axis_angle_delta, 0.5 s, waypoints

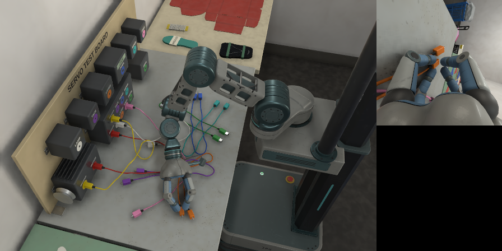R 376 441 848, -36 77 -53, 49 63 60, 21, tips 0 -23 156, 17 0 154, 0 17 154, -23 0 156. Base. Camera 223 992 1932, 15 -63 -76, -97 -24 1

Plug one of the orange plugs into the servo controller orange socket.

position: 0.0 0.0 0.0; rotation: 0.63 -0.77 0.11 0.1; gripper: 1.6; thumb: 0.0 0.4 -0.2; index: -1.0 0.0 -0.2; middle: 0.0 -1.0 -0.2; ring: 0.6 0.0 -0.4
base: 0.0 0.0 0.0
